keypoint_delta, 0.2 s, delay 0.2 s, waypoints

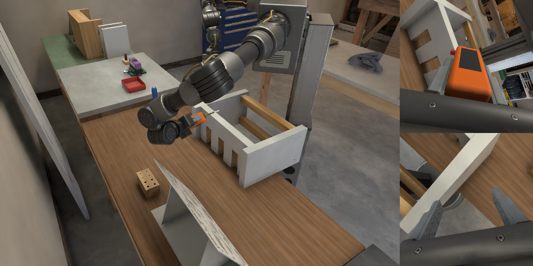R 62 645 1376, -2 94 -34, -100 0 6, 77. L -27 622 938, 51 28 81, 69 -69 -19, 42. Base. Camera 937, -1 59 81, 100 1 0

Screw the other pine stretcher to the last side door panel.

R501500501 L523524496467470524496470512 B500500500
